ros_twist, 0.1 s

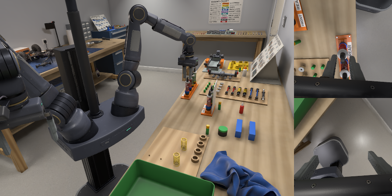R 310 -378 255, 0 1 -100, -39 -92 -1, 110. L 232 522 144, 0 0 -100, -99 -13 0, 27. Base. Camera 854 -449 589, -64 62 -45, 72 69 -7

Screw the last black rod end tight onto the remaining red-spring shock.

right_twist: {linear: {x: -0.003, y: 0.000, z: 0.001}, angular: {x: 0.00, y: 0.00, z: 0.00}}
right_gripper: {position: 0.110}
left_twist: {linear: {x: 0.008, y: 0.001, z: 0.143}, angular: {x: 0.00, y: 0.01, z: 0.61}}
left_gripper: {position: 0.067}
cmd_vel: {linear: {x: 0.000, y: 0.000}, angular: {z: 0.00}}
